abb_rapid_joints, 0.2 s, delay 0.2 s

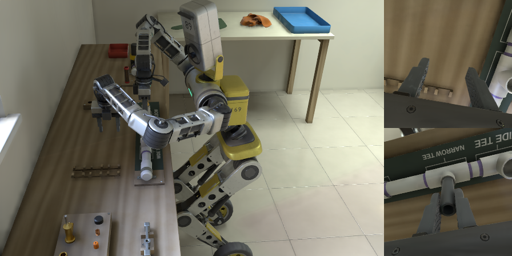R joints 136 9 -105 104 -46 76 89, 309 29 141, 0 0 -100, 10 100 0, 20. L joints 100 36 -79 92 105 -99 -36, 458 122 121, -1 -16 -99, -100 9 0, 55. Torso joints 221. Base. Camera 425 1508 953, -18 -84 -52, -98 20 2
T_ROB_R: MoveAbsJ [135.9,9.3,-104.7,104.1,-46.5,76.2,88.9], vmax, fine, tool0;
T_ROB_R: g_MoveTo 20.2;
T_ROB_L: MoveAbsJ [100.0,35.6,-79.0,91.6,104.7,-98.7,-36.0], vmax, fine, tool0;
T_ROB_L: g_MoveTo 55.0;
Set_torso [221.2];
Set_base [0.0,0.0,0.0];

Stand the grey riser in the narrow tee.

T_ROB_R: MoveAbsJ [135.0,9.1,-105.6,105.1,-47.2,75.1,89.3], vmax, fine, tool0;
T_ROB_R: g_MoveTo 0.7;
T_ROB_L: MoveAbsJ [100.0,35.5,-79.0,91.5,104.7,-98.7,-36.1], vmax, fine, tool0;
Set_base [0.0,-0.2,0.0];
